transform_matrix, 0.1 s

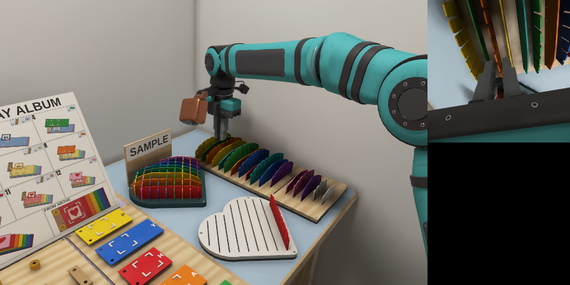R 772 389 82, -1 -1 -100, -67 -74 1, 12. Base. Camera -108 450 482, 90 -4 -44, -3 -100 3
matrix: 0.740 -0.672 -0.009 0.772 -0.672 -0.740 -0.007 0.389 -0.002 0.011 -1.000 0.082; gripper: 0.012
base: 0.000 0.000 0.000

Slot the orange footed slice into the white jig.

matrix: 0.739 -0.674 0.000 0.773 -0.674 -0.739 -0.004 0.389 0.002 0.003 -1.000 0.078
